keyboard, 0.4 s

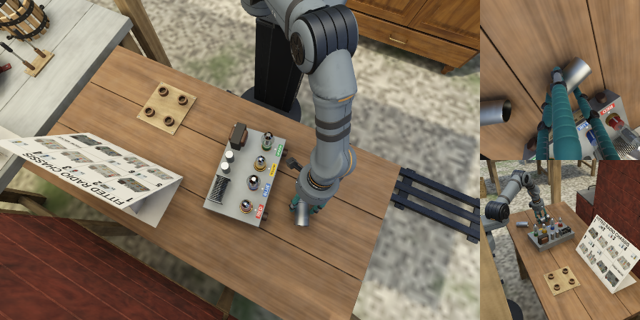R 169 784 90, -3 98 -20, -12 -21 -97, 57. Base. Camera 820, -4 95 30, 100 4 0

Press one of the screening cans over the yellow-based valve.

> a8 r51 w6 q16 j11 x12
